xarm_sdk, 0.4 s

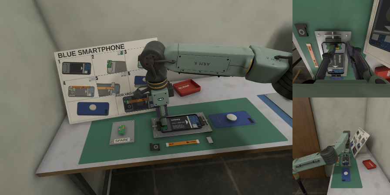R 662 352 34, 1 -7 -100, 99 11 0, 34. Camera 249 354 443, 79 10 -60, 5 -99 -11
arm.set_servo_cartesian([662.1, 352.1, 33.7, 179.9, 4.2, 96.2])
arm.set_gripper_position(241)

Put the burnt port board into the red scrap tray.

arm.set_servo_cartesian([661.8, 352.2, 32.9, 179.9, -5.1, 96.0])
